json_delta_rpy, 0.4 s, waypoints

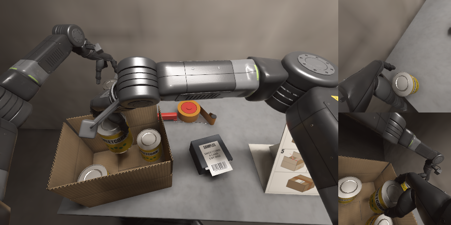R 339 193 242, 4 7 -100, 44 89 8, 78, tips 14 1 124, 23 95 126, 6 94 125, -10 43 56, -22 42 51. L 654 343 162, -13 5 -99, -92 37 14, 96, tips 15 12 123, 24 -101 126, 6 -106 125, -10 -40 66, -22 -39 59. Base. Head 5 47. Camera 102 10 596, 63 6 -77, 9 -100 0

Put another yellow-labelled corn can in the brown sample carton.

{"right": {"position": {"x": 0.1, "y": -1.0, "z": -75.0}, "rotation": {"roll": 0.0, "pitch": -0.1, "yaw": 0.0}, "grip": 0.66, "thumb": {"thumb_x": 1.4, "thumb_y": 29.9, "thumb_z": -1.9}, "index": {"index_x": -1.2, "index_y": -14.2, "index_z": 1.1}, "middle": {"middle_x": 0.3, "middle_y": -13.0, "middle_z": -1.0}, "ring": {"ring_x": -0.2, "ring_y": 0.3, "ring_z": -0.4}, "little": {"little_x": 0.4, "little_y": 0.0, "little_z": 0.1}}, "left": {"position": {"x": -0.4, "y": 0.1, "z": -23.2}, "rotation": {"roll": 0.0, "pitch": -0.1, "yaw": 0.0}, "thumb": {"thumb_x": 0.0, "thumb_y": 0.1, "thumb_z": 0.5}, "index": {"index_x": 0.2, "index_y": -3.2, "index_z": -1.2}, "middle": {"middle_x": -0.1, "middle_y": 0.3, "middle_z": 0.0}, "little": {"little_x": 0.7, "little_y": -0.1, "little_z": -0.4}}}
